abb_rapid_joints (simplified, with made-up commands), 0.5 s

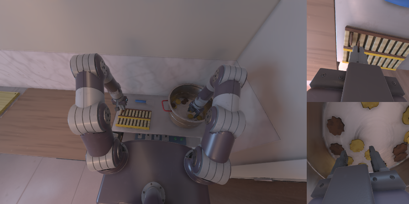R joints 12 49 11 104 2 15 -140, 435 -265 854, 1 1 -100, 81 59 1, 58. L joints 13 30 25 105 0 19 -14, 409 269 911, 1 0 -100, -1 -100 0, 4. Torso joints 756. Base. Camera 13 6 1619, 55 5 -84, 9 -100 0
T_ROB_R: MoveAbsJ [11.9,49.3,11.3,104.4,2.2,14.7,-140.3], v10, fine, tool0;
T_ROB_R: g_MoveTo 57.9;
T_ROB_L: MoveAbsJ [13.1,30.3,25.1,104.9,0.4,19.0,-14.1], v10, fine, tool0;
T_ROB_L: g_MoveTo 3.6;
Set_torso [756.2];
Set_base [0.0,0.0,0.0];

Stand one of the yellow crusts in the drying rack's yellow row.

T_ROB_R: MoveAbsJ [11.7,53.3,12.6,101.9,1.6,11.9,-139.5], v80, fine, tool0;
T_ROB_L: MoveAbsJ [13.1,35.8,27.1,101.8,0.5,14.8,-14.7], v100, fine, tool0;
T_ROB_L: g_MoveTo 0.0;
Set_torso [749.0];
Set_base [-0.1,-0.1,0.0];
